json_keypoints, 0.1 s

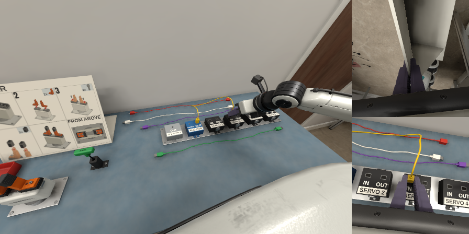R 442 -437 926, 57 -7 -82, -12 -99 0, 15. L 18 616 809, -21 -49 -85, 96 5 -27, 3. Base. Head -20 46. Camera 145 -27 1332, 65 -24 -72, -34 -94 0
{"right": {"points": [374.4, -429.0, 1024.8, 444.5, -420.1, 926.2, 440.4, -454.7, 926.3]}, "left": {"points": [43.4, 674.9, 910.2, 28.7, 616.8, 805.6, 6.8, 615.8, 811.8]}, "base": [0.0, 0.0, 0.000], "head": [-0.351, 0.800]}

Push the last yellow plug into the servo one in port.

{"right": {"points": [374.3, -430.1, 1017.9, 443.3, -428.4, 919.3, 441.0, -448.3, 919.3]}, "left": {"points": [43.8, 674.8, 911.1, 27.8, 616.7, 806.8, 8.2, 615.8, 812.4]}, "head": [-0.349, 0.799]}
